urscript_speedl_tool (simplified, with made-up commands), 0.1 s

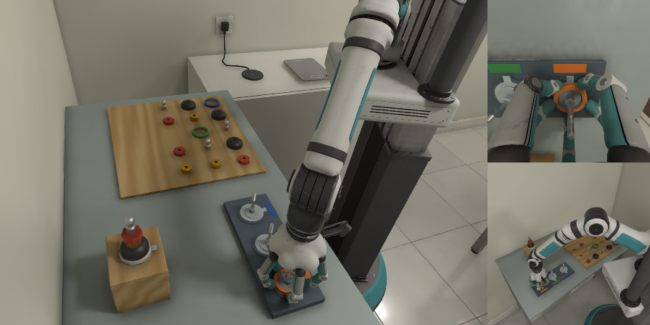R 145 634 407, 0 100 0, -55 0 -83, 53, tips 0 -30 147, 32 -10 146, 22 30 147, -21 30 147, -30 -9 146. Base. Camera 668, 5 64 77, 100 -8 0

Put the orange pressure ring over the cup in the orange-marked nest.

speedl(in_tool([0.002, 0.001, 0.003, 0.00, 0.00, 0.00]), a=5)
rq_move(162)
set_thumb([0.000, -0.025, 0.000])
set_index([0.027, -0.011, 0.001])
set_middle([0.016, 0.019, 0.000])
set_ring([-0.016, 0.019, 0.000])
set_little([-0.023, -0.010, 0.000])
set_base([0.000, 0.000, 0.00])
